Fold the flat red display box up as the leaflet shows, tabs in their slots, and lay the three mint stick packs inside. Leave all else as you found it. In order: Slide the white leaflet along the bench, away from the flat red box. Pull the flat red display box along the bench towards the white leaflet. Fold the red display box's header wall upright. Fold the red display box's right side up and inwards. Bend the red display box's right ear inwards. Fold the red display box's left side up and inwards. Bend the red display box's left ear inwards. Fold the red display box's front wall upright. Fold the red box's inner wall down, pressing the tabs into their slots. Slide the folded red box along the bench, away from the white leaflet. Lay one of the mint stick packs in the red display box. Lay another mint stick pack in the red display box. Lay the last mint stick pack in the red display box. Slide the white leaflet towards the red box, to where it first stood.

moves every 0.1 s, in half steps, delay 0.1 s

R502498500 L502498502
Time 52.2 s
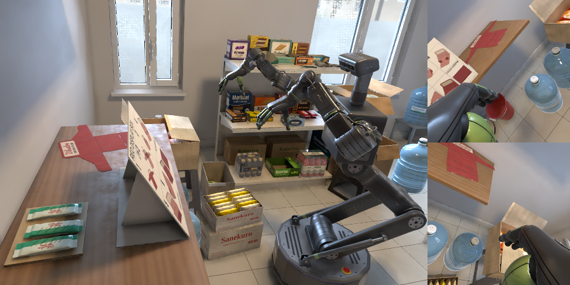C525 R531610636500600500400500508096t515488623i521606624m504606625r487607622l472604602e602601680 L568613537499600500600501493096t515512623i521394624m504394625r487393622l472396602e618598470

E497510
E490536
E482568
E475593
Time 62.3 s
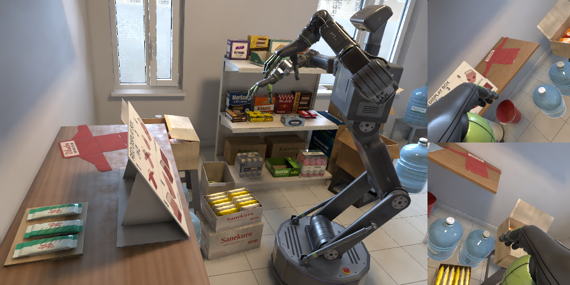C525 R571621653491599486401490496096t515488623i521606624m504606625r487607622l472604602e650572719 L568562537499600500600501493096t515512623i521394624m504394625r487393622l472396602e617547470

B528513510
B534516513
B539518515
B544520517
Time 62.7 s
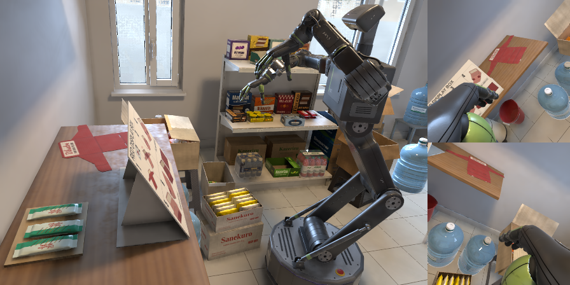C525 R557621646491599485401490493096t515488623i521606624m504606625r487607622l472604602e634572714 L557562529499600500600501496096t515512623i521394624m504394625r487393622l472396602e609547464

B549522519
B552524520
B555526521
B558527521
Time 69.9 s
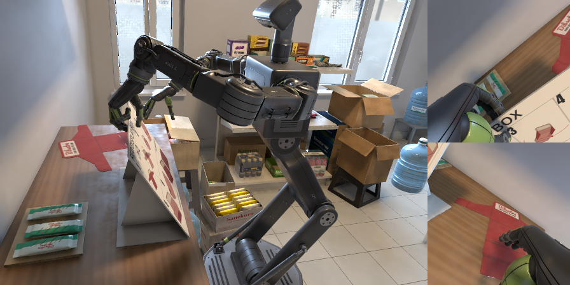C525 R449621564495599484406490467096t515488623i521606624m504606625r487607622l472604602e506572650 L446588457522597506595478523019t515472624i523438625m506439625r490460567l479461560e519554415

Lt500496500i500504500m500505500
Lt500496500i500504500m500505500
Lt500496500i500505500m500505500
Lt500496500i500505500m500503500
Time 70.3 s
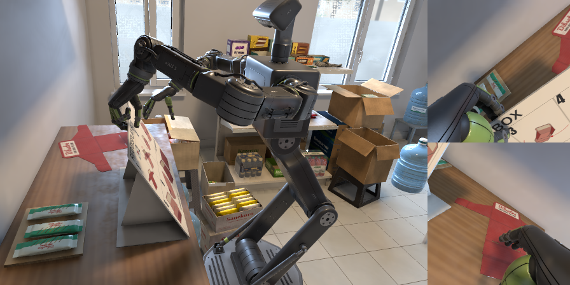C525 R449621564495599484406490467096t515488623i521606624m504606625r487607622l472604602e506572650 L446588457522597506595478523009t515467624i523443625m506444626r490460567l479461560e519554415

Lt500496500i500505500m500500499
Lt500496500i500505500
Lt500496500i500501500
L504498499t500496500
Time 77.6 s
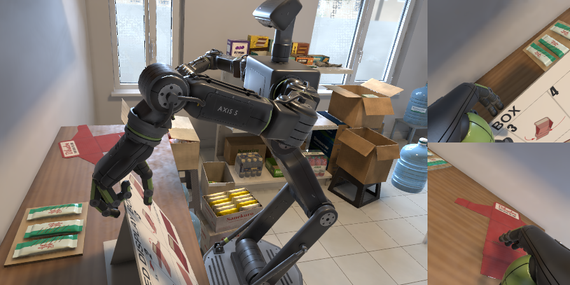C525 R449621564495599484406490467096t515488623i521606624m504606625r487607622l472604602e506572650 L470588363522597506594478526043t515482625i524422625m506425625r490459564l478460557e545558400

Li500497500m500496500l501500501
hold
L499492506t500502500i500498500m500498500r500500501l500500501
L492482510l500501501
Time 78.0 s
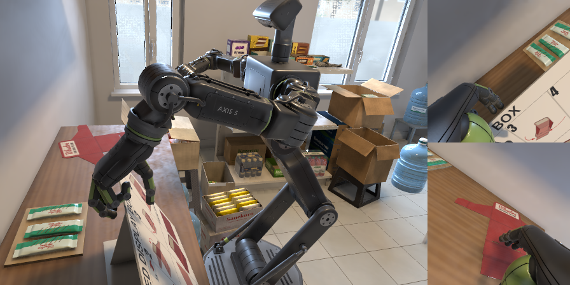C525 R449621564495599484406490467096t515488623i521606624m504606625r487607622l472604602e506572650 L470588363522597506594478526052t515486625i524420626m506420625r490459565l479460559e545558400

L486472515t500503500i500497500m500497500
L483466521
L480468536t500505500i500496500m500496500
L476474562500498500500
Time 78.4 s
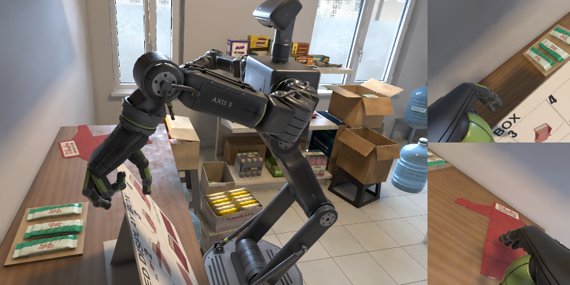C525 R449621564495599484406490467096t515488623i521606624m504606625r487607622l472604602e506572650 L467583366522597506594478526057t515489625i524417626m506417625r490460566l479461560e542555401

L475482587500498502500t501505500i500496500m500496500
L473488603500498502500m500497500
L474492609500498502500t500504500i500496500m500496500
L473492613500498502500e489494506
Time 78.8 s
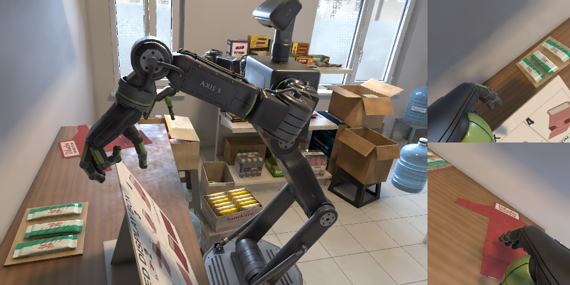C525 R449621564495599484406490467096t515488623i521606624m504606625r487607622l472604602e506572650 L461579382521598506594479527067t515494625i524412626m506412625r490460566l479461560e542555401

L473494613500498502500t500505500i500495500m500495500e484490509
L471496614499496504500e473492512
L468504616499496504500t500506500i500494500m500494500e468496515
L467514613501496504500m500495500e461494520
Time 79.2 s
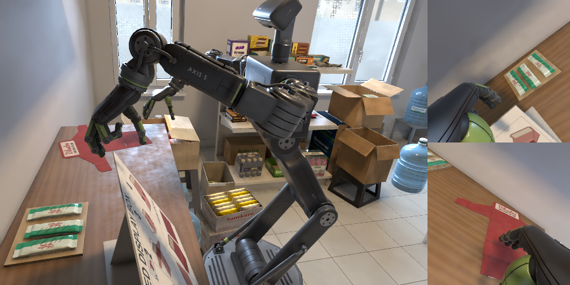C525 R449621564495599484406490467096t515488623i521606624m504606625r487607622l472604602e506572650 L454578407519598505594481529077t515499625i524407626m506407625r490460566l479461560e539554403

L467520612499494506500t500507500i500493500m500492500
L465526611499492506500
L463534611499492506500t500506499i500494499m500493500
L461538610498492508500t500504499m500496500
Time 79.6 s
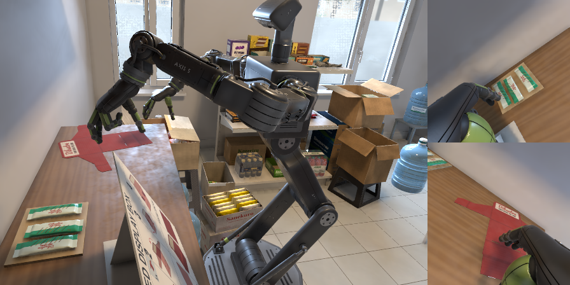C525 R449621564495599484406490467096t515488623i521606624m504606625r487607622l472604602e506572650 L446583431515599504593485534093t515507625i524399626m506399626r490460566l479461560e529554408

L458542607498494508500t500504499i500497499m500496500
L455544603499494506500e435504555
L452546598499494506500
L450546595499494506500
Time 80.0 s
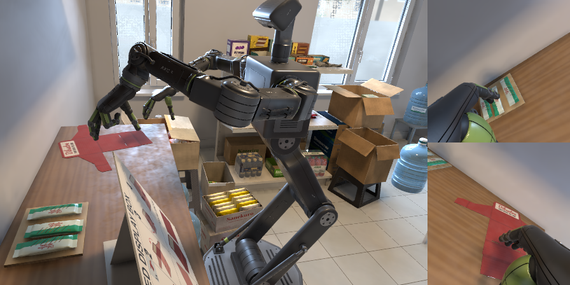C525 R449621564495599484406490467096t515488623i521606624m504606625r487607622l472604602e506572650 L436592454510599503592489539096t515512623i524395625m506394626r490460566l479461560e516555418

L449550593499494506500
L449550591499496506500
L449548591499496506500e446516588
L449548591499494506500
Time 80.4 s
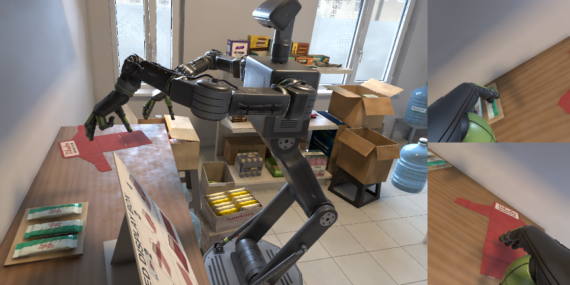C525 R449621564495599484406490467096t515488623i521606624m504606625r487607622l472604602e506572650 L424603475507600502590493542096t515512623i524395624m506394626r490460566l479461560e502559434

L449548591499494506500
L449550591499496506500
L450546587497496505500
L454542580499496506500
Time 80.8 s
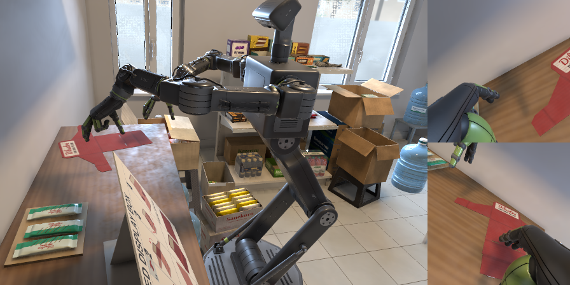C525 R449621564495599484406490467096t515488623i521606624m504606625r487607622l472604602e506572650 L412615495503600501589496546096t515512623i524395624m506394626r490460566l479461560e493565456

L460538571499496506500
L476522542
L493504513
hold
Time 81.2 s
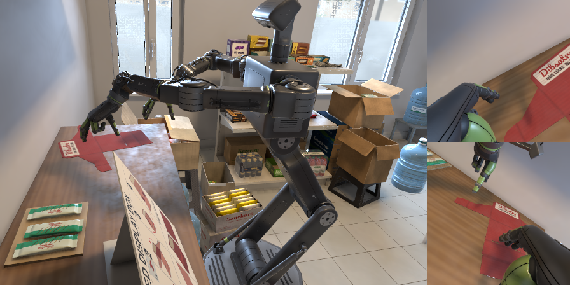C525 R449622564495599484406490467096t515488623i521606624m504606625r487607622l472604602e506572650 L403623510501600500588499548096t515512623i524395624m506394626r490460566l479461560e491571480

L503498495
hold
hold
Li499499500m500505500
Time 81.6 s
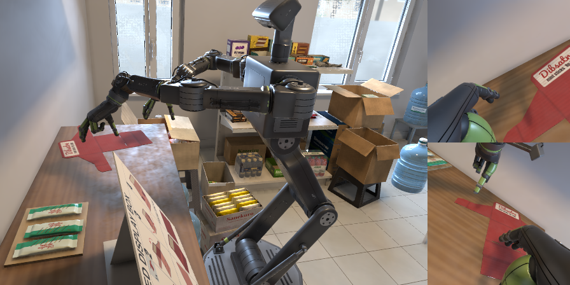C525 R449621564495599484406490467096t515488623i521606624m504606625r487607622l472604602e506572650 L403623510500600500588500548096t515512623i524395624m506394626r490459566l479461560e491571480

Li496499500m499526496
Li493500499m498551478
Li493500500m500553455
Lm502532460
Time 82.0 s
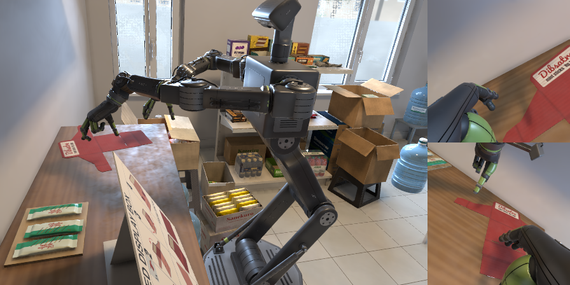C525 R449621564495599484406490468096t515488623i521606624m504606625r487607622l472604602e506572650 L403623510500600500588500548088t515512623i520395624m504424619r490460566l479461560e491571480

hold
Lm500502493
Lm500501494
hold
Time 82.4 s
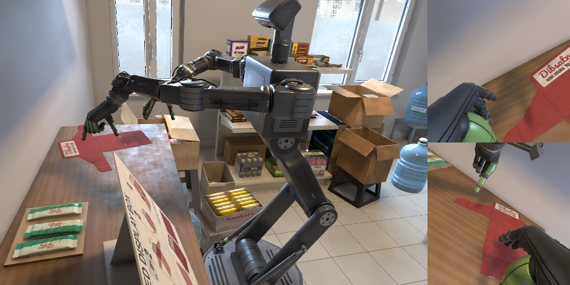C525 R449621564495599484406490467096t515488623i521606624m504606625r487607622l472604602e506572650 L403623510500600500588500548072t515512623i516394624m506456579r490460566l479461560e491571480

hold
hold
hold
Rt509505502i500504498m500501500
Rt540530500i501512494m500511498r500505499l500501500
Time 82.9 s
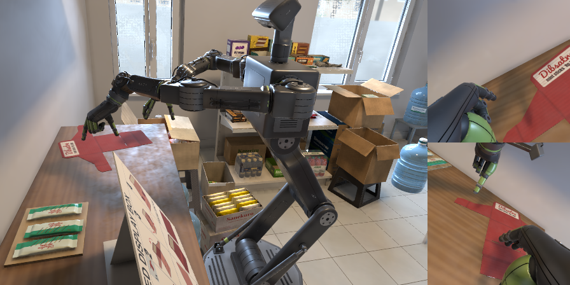C525 R449621564495599484406490467096t515488623i521606624m504606625r487607622l472604602e506572650 L403623510500600500588500548072t515512623i516394624m506457575r490460566l479461560e491571480

Rt558560485i504528483m500526493r498515494l497504497
Rt546583465i505535474m500534486r497523488l493511491
Rt505585453i505528476m500528485r496526484l490517485
Rt482558465i502513487m501516488r497517488l491514487
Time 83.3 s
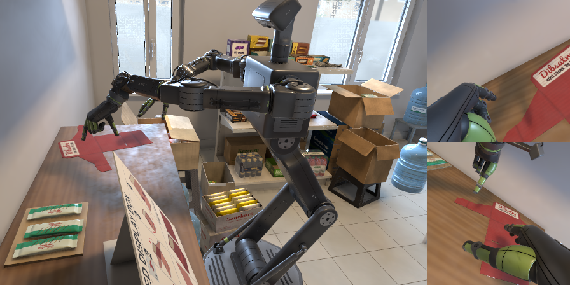C525 R449621564495599484406490467061t579560601i525635607m504638615r485626613l468610599e506572650 L403623510500600500588500548072t515512623i516394624m506457575r490459566l479461560e491571480

Rt484526483i501505494m501509492r498513488l494510490
Rt491509494i500498501m500503497l497503496
Rt497501500i499480510m500488507r500498501l499501499
Rt501498503i498457510m500462514r502475514l502487509
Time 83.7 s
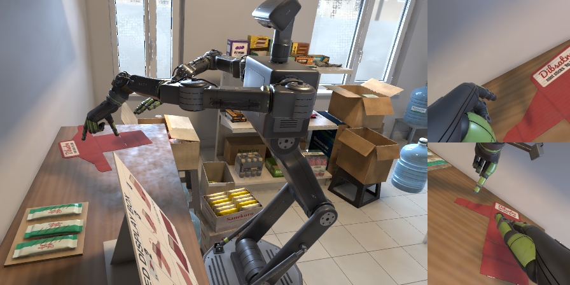C525 R449621564495599484406490467027t561601575i526638604m504649606r483643599l460621588e506572650 L403623510500600500588500548072t515512623i516394624m506457575r490460566l479461560e491571480

Rt502496504i497451502m500451508r503452513l505468512
Rt504495503i498466493m500454496r503450502l506458505
Rt503497501m500474494r502463492l505464494
Rt503498501i500494497l503481492
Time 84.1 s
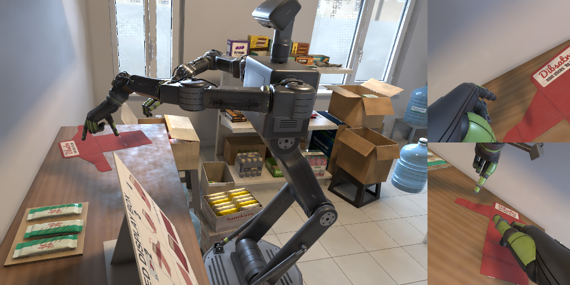C525 R449621564495599484406490467000t562597579i523584608m504592614r486589611l466581599e506572650 L403623510500600500588500548072t515512623i516394624m506457575r490460566l479461560e491571480

Ri500497498m500495498
Rl501498498
hold
hold
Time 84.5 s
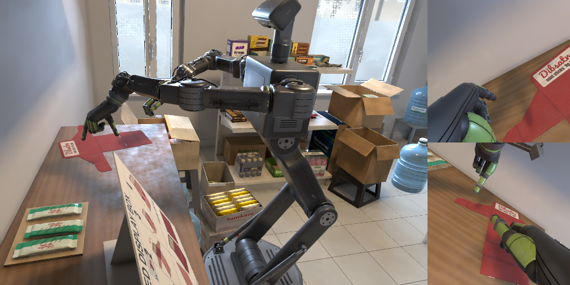C525 R449621564495599484406490467000t565596580i523580605m505584611r487578606l469569591e506572650 L403623510500600500588500548072t515512623i516394624m506457575r490459566l479461560e491571480

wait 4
R498498498 Lt500498501i499503501
R478500497502502498500 L505502497
R456502494 L505506497t500495501i500505501
R442504493502502498500 L503510495t500496501i500507502m500500499
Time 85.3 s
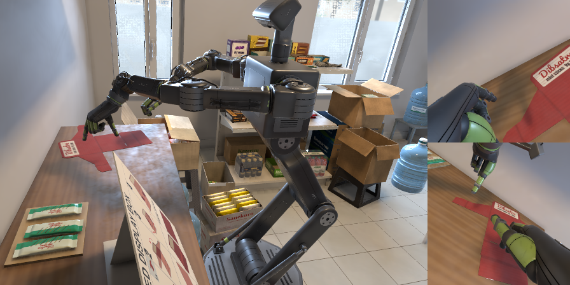C525 R446622564496599485406491468000t565596580i523580605m505584611r487578606l469569591e505572649 L403623510500600500588500548069t515510624i515397624m506457575r490460566l479461560e491571480

R442504493502504498500 L503510497t500494501i500504501
R444502494504504499500 L503508497t500495501i500506501r500500499
R444502496504504499500 L505508497t500497500i500503500r499500500
R444502496502502498500 L507510497
